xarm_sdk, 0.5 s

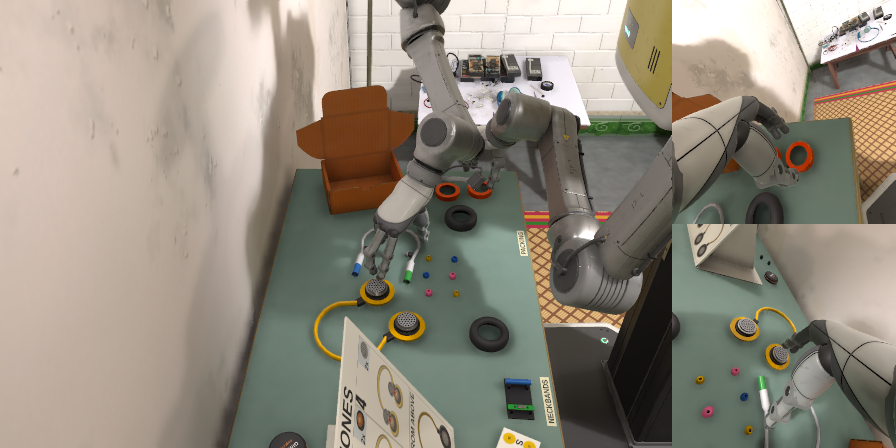R 486 68 65, 0 0 -100, 77 64 0, 104, tips 9 -10 133, 25 111 135, 7 112 135, -11 44 71. L 307 -188 52, 0 0 -100, -50 87 0, 58, tips 13 -13 134, 25 -88 136, 6 -88 135, -11 -43 72. Camera 528 898 887, 7 -74 -67, -100 -3 -6
right.set_servo_cartesian([485.7, 68.4, 64.6, 179.9, 0.2, 129.6])
right.set_gripper_position(850)
right.move_thumb(8.7, -10.4, 132.9)
right.move_index(25.5, 111.1, 135.3)
right.move_middle(6.8, 112.5, 135.0)
right.move_ring(-10.9, 43.5, 71.4)
left.set_servo_cartesian([307.0, -188.4, 52.4, -179.9, 0.0, -150.1])
left.set_gripper_position(479)
left.move_thumb(12.5, -13.3, 133.5)
left.move_index(25.4, -88.3, 135.7)
left.move_middle(6.5, -87.7, 135.2)
left.move_ring(-10.8, -43.3, 71.5)

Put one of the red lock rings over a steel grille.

right.set_servo_cartesian([485.9, 68.3, 64.7, 179.9, 0.2, 129.6])
right.move_thumb(8.7, -10.6, 133.3)
right.move_index(25.7, 112.0, 135.1)
right.move_middle(7.2, 112.2, 135.1)
right.move_ring(-10.9, 43.5, 71.5)
left.set_servo_cartesian([305.9, -188.0, 21.7, -179.9, 0.0, -150.1])
left.set_gripper_position(481)
left.move_thumb(12.4, -12.9, 133.1)
left.move_index(25.4, -88.2, 135.8)
left.move_middle(6.5, -87.5, 135.3)
left.move_ring(-10.8, -43.4, 72.0)
